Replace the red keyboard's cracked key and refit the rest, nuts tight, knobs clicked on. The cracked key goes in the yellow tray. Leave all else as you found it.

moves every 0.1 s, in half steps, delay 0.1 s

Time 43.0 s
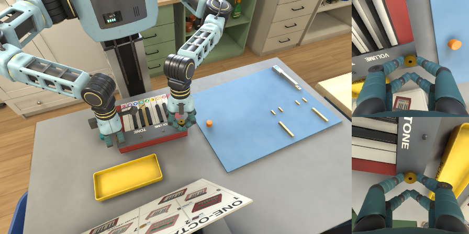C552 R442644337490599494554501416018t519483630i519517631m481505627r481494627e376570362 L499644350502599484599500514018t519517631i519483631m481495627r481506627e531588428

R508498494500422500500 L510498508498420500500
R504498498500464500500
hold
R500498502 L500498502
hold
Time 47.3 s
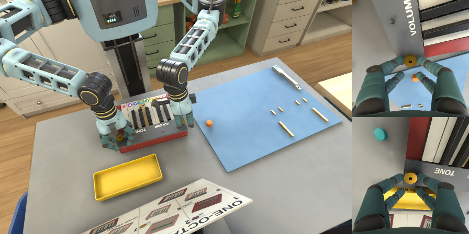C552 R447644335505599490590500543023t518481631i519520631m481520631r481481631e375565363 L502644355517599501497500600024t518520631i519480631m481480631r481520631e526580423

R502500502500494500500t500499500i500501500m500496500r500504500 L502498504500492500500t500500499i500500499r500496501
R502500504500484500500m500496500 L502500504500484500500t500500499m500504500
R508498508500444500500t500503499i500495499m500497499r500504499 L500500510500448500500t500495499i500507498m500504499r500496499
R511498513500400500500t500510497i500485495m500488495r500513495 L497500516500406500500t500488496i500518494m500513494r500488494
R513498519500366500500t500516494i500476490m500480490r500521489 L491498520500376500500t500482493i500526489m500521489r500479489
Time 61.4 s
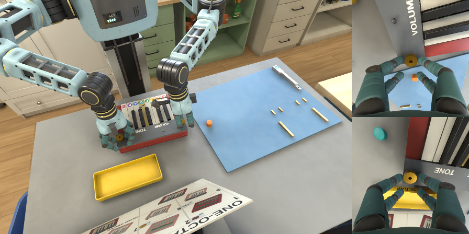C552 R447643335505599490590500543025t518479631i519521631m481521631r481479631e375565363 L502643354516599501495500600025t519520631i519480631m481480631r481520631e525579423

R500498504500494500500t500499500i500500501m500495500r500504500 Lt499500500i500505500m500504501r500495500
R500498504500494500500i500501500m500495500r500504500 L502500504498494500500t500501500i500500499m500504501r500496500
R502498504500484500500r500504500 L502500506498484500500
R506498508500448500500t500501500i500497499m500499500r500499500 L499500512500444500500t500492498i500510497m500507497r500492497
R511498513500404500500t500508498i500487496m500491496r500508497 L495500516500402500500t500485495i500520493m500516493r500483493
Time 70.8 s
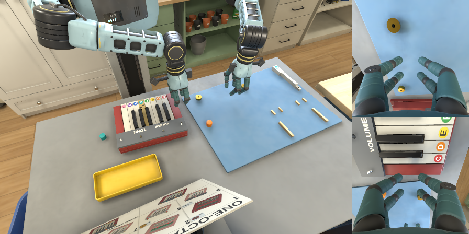C552 R494640377504600500472501596030t519477631i519523631m481523631r481478631e418562370 L550645394489599498528501404030t518523631i519477631m481477631r481523631e559584472

R364500412 L414486416500500492500
R364500412 L413488418500500492500
R364500412 L413490418500500492500
R362500412e382498495 L411492422500500492500
R362500412e388500503 L409496426500500494500
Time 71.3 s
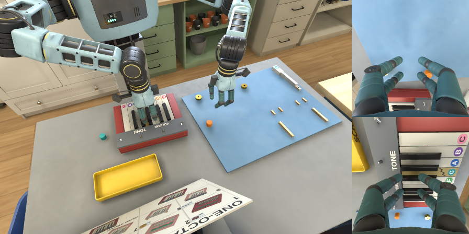C552 R466639358503600500472501596030t519477631i519523631m481523631r481478631e391561363 L533643376495600499528501404030t518523631i519477631m481477631r481523631e552586452

R366502414 L409500432
R371506418 L415504438
R391516431 L426506451
R414526446 L444506462
R447524468 L465504478
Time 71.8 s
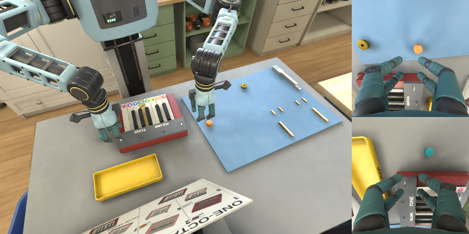C552 R439640340503600501472500596030t519477631i519523631m481523631r481478631e369562365 L515643361497600500528501404030t518523631i519477631m481477631r481523631e539586435

hold
L496500500
hold
hold
hold
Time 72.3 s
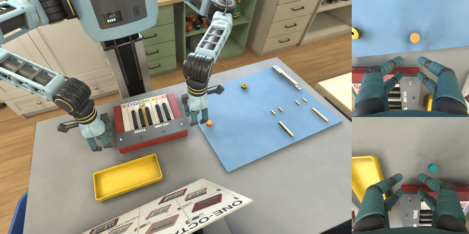C552 R433644336502600501472500596030t519477631i519523631m481523631r481478631e365564365 L510644358497600500528500404030t518523631i519477631m481477631r481523631e536586432

hold
R502498504
hold
hold
R502498502
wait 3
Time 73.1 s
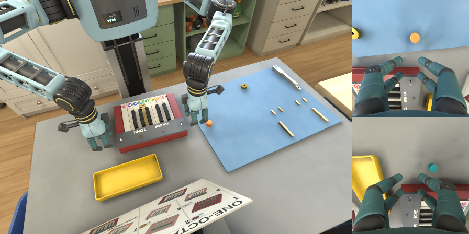C552 R433644336502600501472500596030t519477631i519523631m481523631r481478631e365564365 L510644358497600500528500404030t518523631i519477631m481477631r481523631e536586432

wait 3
R502512504 L496512502
R506526504 L494526500
R510528504 L490528500
R512518507 L490518500
R514508507 L486508499
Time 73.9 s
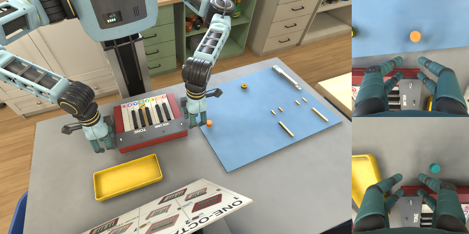C552 R434647336502600501472500596030t519477631i519523631m481523631r481478631e367565365 L509647358497600500528500404030t518523631i519477631m481477631r481523631e535588431

R516502509 L484502499
hold
R508496504r500499500 L492496500
R506480504 L494480500
R506462504m500501500 L494462502
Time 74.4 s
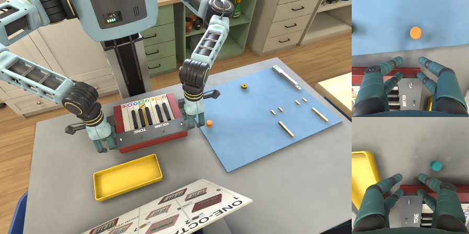C552 R436648337502600501472500596030t519477631i519523631m481522631r481477631e368565364 L508648357498600500528500404030t518523631i519477631m481477631r481523631e533588430

R508450506m500501501 L496450504498500500500
R513450513 L502452508m500500501r500501501
R533464525r500499501e522482497 L521466523
R554480540e538482494 L542480538
R576492555m500502500 L564492553
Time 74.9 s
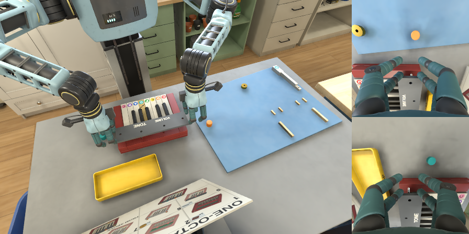C552 R438640338502600500472500596030t519477631i519523631m481522631r481477631e368562365 L510640359499600499528499404030t518523631i519477631m481477631r481523631e536585432

R585496566 L575496561
R591496570r500499500 L579498567
R591496572 L579498567
R591498570 L579498567
R589498570 L579498567r500500499
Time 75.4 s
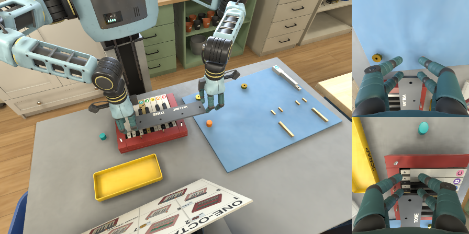C552 R455640351501600500472500596030t519477631i519523631m481523631r481477631e380560363 L526640372498600499528499404030t518523631i519477631m481477631r481523632e548585445

R591498570 L579498567
R591498572 L579498567
R591498572e590500512 L579498567
R591496572r500498500e589498518 L579498567m500499499
R589496570 L579498567
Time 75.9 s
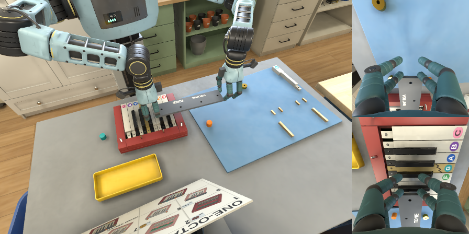C552 R473640365501600500472500596030t519477631i519523631m481523631r481477631e397560363 L544640386498600499528499404030t518523631i519477631m481477631r481523631e556584461

R589496570 L579498565e517484565
R589498570 L577496565
R589498570 L577498565
R587504570 L575504565
R587510568 L575510565
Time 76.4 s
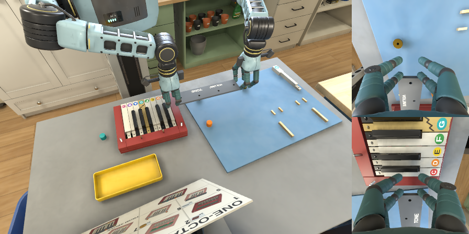C552 R490640379501600501472500596030t519477631i519523631m481523631r481477631e415561369 L562640400498600499528499404030t518523631i519477631m481477630r481523631e560581476

R583520566r500498500 L571520563m500499501r500501501
R577530561 L566530557
R558542547 L546544542
R537552532 L527552527
R517548517 L507548512
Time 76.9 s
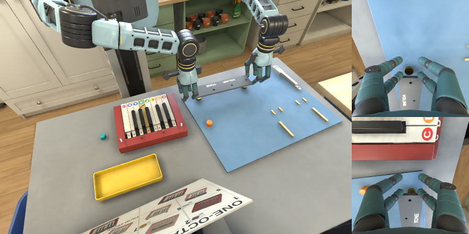C552 R505646390501600501472500596030t519477631i519523631m481523631r481477631e431567378 L577646411498600499528500404030t518523631i519477631m481477631r481523631e560581485

R508538508 L498538504
R504522504m500502500 L492522500
hold
hold
Rr500498501
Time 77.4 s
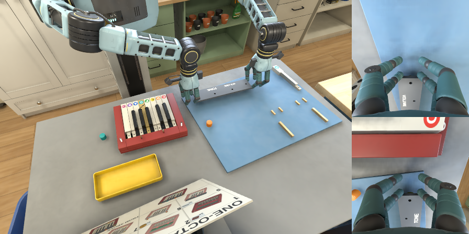C552 R507652391502600501472500596030t519477631i519523631m481523631r481477631e434572381 L578652412498600499528500404030t518523631i519477631m481477631r481523631e560582486

Rm500503501
hold
R496496502 L498498500r500501500
R484490497 L510492504
R478474495 L516474507
R478448495 L516448507
R476434495500494502500m500499500r500501500 L516434509500506498500
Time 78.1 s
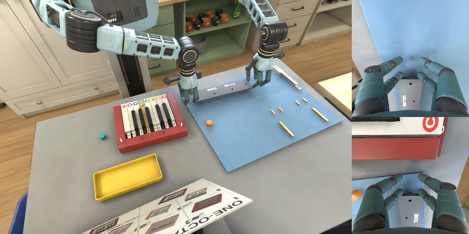C552 R505651391502600501472500596030t519477631i519523631m481525631r481476632e432571379 L580652413497600499528500404030t518523631i519477631m481476631r481523631e560582486

R468436497500482506500 L519436513500518498500
R452452494495462512500 L537454524500544498500
R428472493491436520500 L559478535502574498500
R406486492483412525500 L578496547502602498500
R392494493477396529500 L590504558500622498500
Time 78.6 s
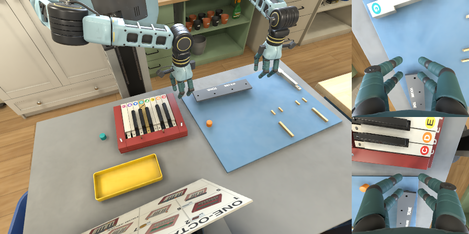C552 R497640390498600498455501589030t519477631i519523631m481524632r481476632e427563376 L586641416498600499507499400030t518523631i519477631m481476631r481524631e560579488

R384496495471388529500 L591506566498632498500
R380496499467384525500 L591506570498634496500
R378496503463384518500e448438492 L581506566498624496500
R378498505461386512500e444434496 L566506555498604496500
R388500507464398508500 L544504540498574496500
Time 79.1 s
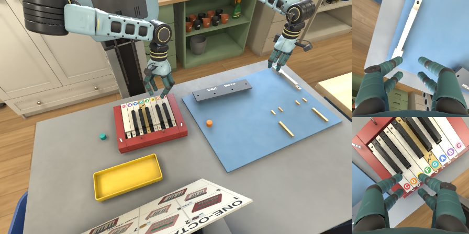C552 R475639388493596471405502531030t519477631i519523631m481524632r481476632e417553372 L605642429499600500426499433030t518523631i519477631m481476631r481524631e560579490

R404500508470414505500 L523500523500542498500
R432500507480438501500 L508498510500518498500
R462500504 L500498502
hold
R494500502
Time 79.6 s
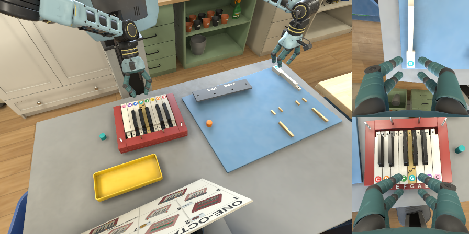C552 R457639388513588454404501474030t519477631i519523631m481524632r481476632e407544372 L611643434499600500408499461030t518523631i519477631m481476631r481524631e560579490

hold
hold
hold
hold
R496500500 L496496500
R494500500 L494496500
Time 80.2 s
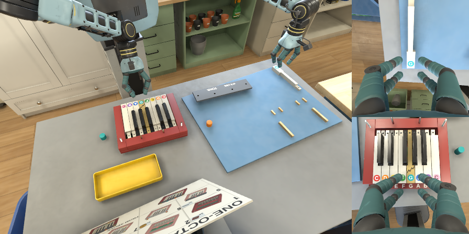C552 R457639388513588454404500473030t519477631i519523631m481524632r481476632e407543372 L611643434500600500408500461030t518523631i519477631m481476631r481524631e560579490

hold
hold
L496498500
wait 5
Rm500496501r500504501
hold
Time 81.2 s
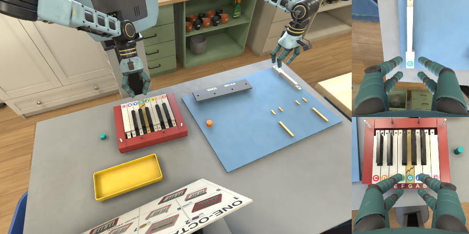C552 R457639388513588454404500473030t519477631i519523631m481524632r481477632e406543371 L611643434500600500408500461030t518523631i519477631m481476631r481524631e560579490

Rm500496501r500504501
Rm500495500r500505500
Rm500494500r500506500
Rm500494499r500506499
Rm500494499r500507499
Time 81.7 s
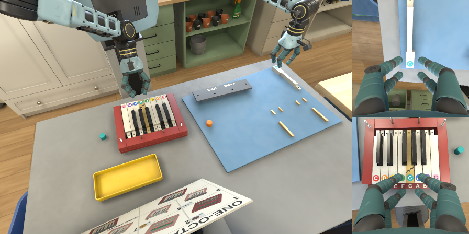C552 R457639388513588454404500473030t519477631i519523631m481517632r481484632e406543371 L611643434500600500408500461030t518523631i519477631m481476631r481524631e560579490

Rm500493499r500507499
Rm500494499r500506499
hold
hold
R498520498498498500500
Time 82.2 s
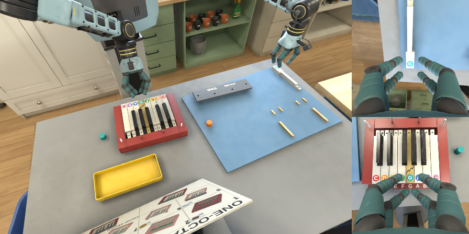C552 R457639388513588454404500473030t519477631i519523631m481509631r481491631e406543371 L611643434500600500408500461030t518523631i519477631m481476631r481524631e560579490

R500540494m500499500
R500548492
R500542490
R500528490
R501514488
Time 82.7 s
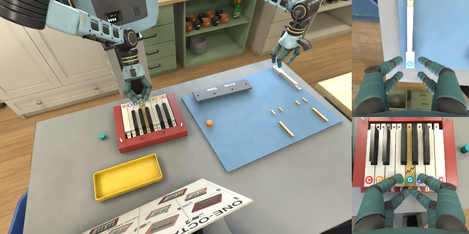C552 R457646387513587453404500472030t519477631i519523631m481508631r481492631e410548371 L611643434500600500408500461030t518523631i519477631m481476631r481524631e560579490

R500504490508500500500
R500498492518500505500
R500494490528500507500
R501492488536500510500e450490490
R501492488542500512500e448498488
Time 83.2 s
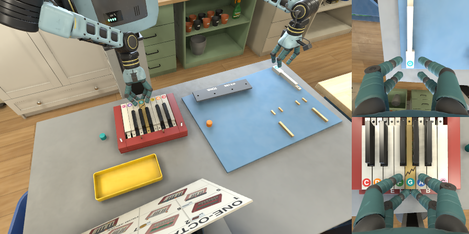C552 R457647385510592463404499472030t519477631i519523631m481508631r481492631e406549369 L611643434500600500408500461030t518523631i519477631m481476631r481524631e560579490

R503490488546500512500
R503490488548500512500m500500501r500501500
R503492488550500512500
R502492490548500512500
R502494490544500510500
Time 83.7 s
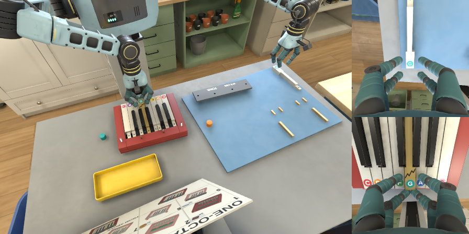C552 R458646384501600495404499472030t519477631i519523631m481508632r481492631e396551366 L611643434500600500408500461030t518523631i519477631m481476631r481524631e560579490

R500494492536500510500
R500496492528500507500m500500499r500499500
hold
Rm500502499
Rm500502499 L498498500
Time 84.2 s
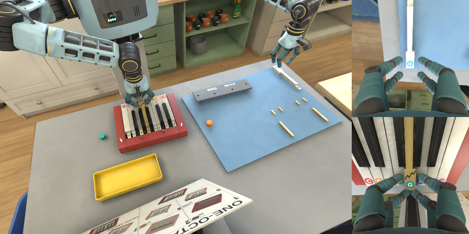C552 R458645384495599516404500472030t519477631i519523631m481508631r481492631e393557364 L611643434500600500408500461030t518523631i519477631m481476631r481524631e560579490

hold
Rm500501500
hold
Rt500504500i500496500m500506501r500493500
R498500498502500500500
Rt500504500i500496500
Rt500504500i500496500
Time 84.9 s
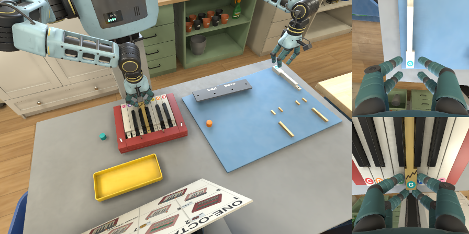C552 R458645384495598517404500472024t519480631i519521631m481512631r481489630e392557363 L611643434500600500408500461030t518523631i519477631m481476631r481524631e560579490

Rt500502500i500500501m500501500r500499500
Rt500505498i500491497m500491497r500510497
Rt500511495i500480492m500481491r500521491
Rt500514493i500475488m500476487r500525487
Ri500477490m500482491r500518491
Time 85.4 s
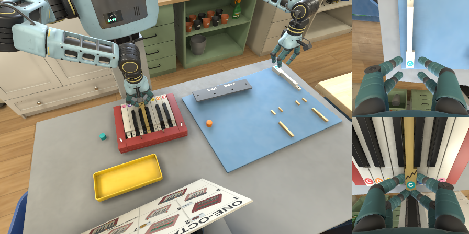C552 R458645384495598517404500472017t519484630i519518630m481506628r481494629e392558363 L611643434500600500408500461030t518523631i519477631m481476631r481524631e560579490

Rt500513495i500478491m500483491r500517491
Ri500477490r500518490
Rt500514494i500476489m500482489r500519489
Rt500514495i500477490m500482490
Rm500483490r500518490
Rt500512496m500504502r500496502
Rm500515503r500485503
hold
Ri500478491m500514502r500486502
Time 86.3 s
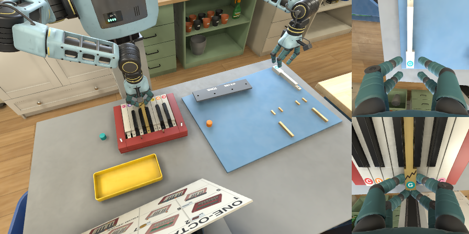C552 R458645384495598518404500472017t519484630i519517630m481510630r481489630e392558363 L611643434500600500408500461030t518523631i519477631m481476631r481524631e560579490

Rm500514501r500487501
Rt500513495m500514500r500492500
Rm500504500r500498500
R498500498
hold
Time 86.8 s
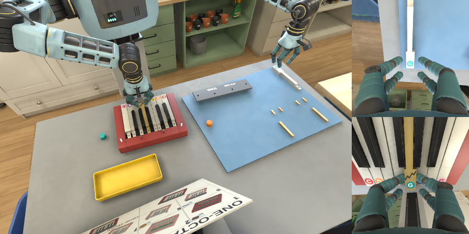C552 R458645383495598517404500472017t519484630i519517630m481527631r481475631e392558363 L611643434500600500408500461030t518523631i519477631m481476631r481524631e560579490

hold
R500500492
R503498488
R503498482
R503498480498500498500
R503500486492500498500
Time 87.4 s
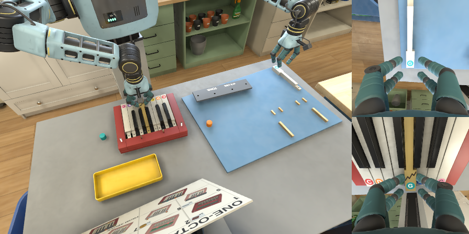C552 R458645383495598517404500472017t518484630i519517630m481524631r481477631e393558363 L611643434500600500408500461030t518523631i519477631m481476631r481524631e560579490

R500500496486500495500
R498502504482500493500
R498500504482500493500
R498500504
hold
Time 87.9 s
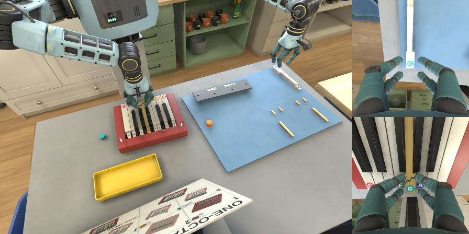C552 R459645381497600509404500472015t518484630i519515630m481524631r481477631e393556364 L611643434500600500408500461030t518523631i519477631m481476631r481524631e560579490

hold
hold
Rt500497501i500502501m500494500r500506500
Rm500488500r500512500
Rm500488500
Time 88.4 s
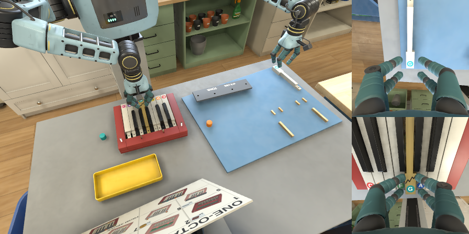C552 R459645381498600507404500472017t518484630i519516631m481524631r481478631e393555364 L611643434500600500408500461030t518523631i519477631m481476631r481524631e560579490

Rt500507498i500488496m500491497r500509497
Rt500521491i500468483m500474485r500528484
Rt500531481i500454466m500459468r500543466
Rt500532479i500453461m500456464r500545462
Rt500531480m500457465r500544464
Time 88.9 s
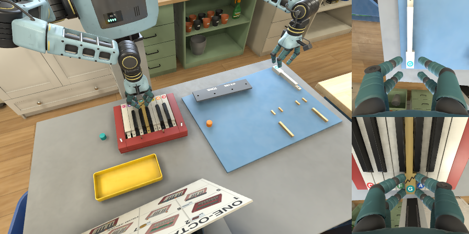C552 R459645381498600507404500472016t518485630i519516631m481516630r481484631e393555364 L611643434500600500408500461030t518523631i519477631m481476631r481524631e560579490

Rt500530482i500453461r500543465
hold
hold
R496500502496500498500
R496498502492500498500
R496498504488500497500
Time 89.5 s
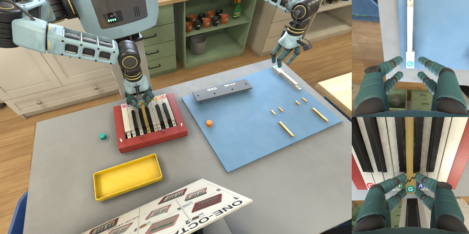C552 R459645381499600506404500472015t518485629i519516631m481516630r481485630e393555364 L611643434500600500408500461030t518523631i519477631m481476631r481524631e560579490

R496496504488500497500
R496496504486500495500
R498496504484500495500e512478509
R498496504482500495500
R498492506484500495500
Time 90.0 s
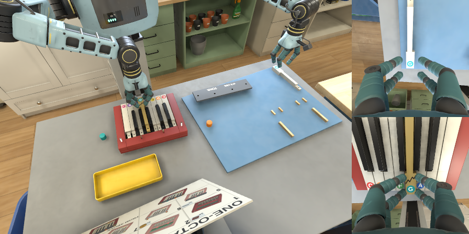C552 R459645382501600496404500472015t518485629i519516631m481516630r481485630e394552365 L611643434500600500408500461030t518523631i519477631m481476631r481524631e560579490

R496470504492500498500
R496444502500500500500
R496428500506500502500
R498426500508500502500i500453460r500542466
R498448500
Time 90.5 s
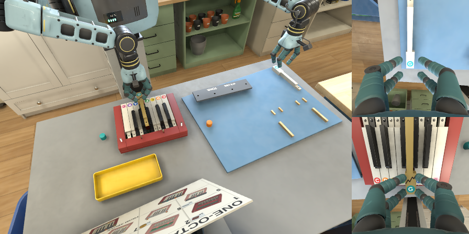C552 R458636382502600493404500472015t518485629i519516631m481516630r481485630e392547367 L611643434500600500408500461030t518523631i519477631m481476631r481524631e560579490

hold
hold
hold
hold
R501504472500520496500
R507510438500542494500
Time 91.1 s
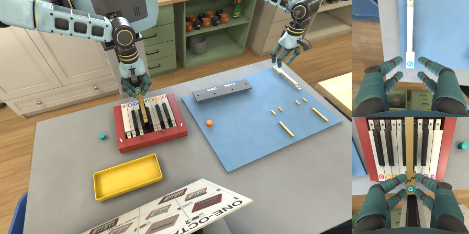C552 R459631382502600495404500472015t518485629i519516631m481516630r481485630e390545367 L611643434500600500408500461030t518523631i519477631m481476631r481524631e560579490

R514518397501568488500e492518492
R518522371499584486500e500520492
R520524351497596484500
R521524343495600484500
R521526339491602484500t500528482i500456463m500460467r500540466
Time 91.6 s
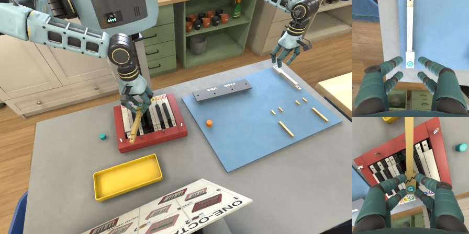C552 R462634362506600494402507517007t518489628i519512629m481512629r481489629e389549366 L611643433500600500408500461030t518523631i519477631m481476631r481524631e560579490

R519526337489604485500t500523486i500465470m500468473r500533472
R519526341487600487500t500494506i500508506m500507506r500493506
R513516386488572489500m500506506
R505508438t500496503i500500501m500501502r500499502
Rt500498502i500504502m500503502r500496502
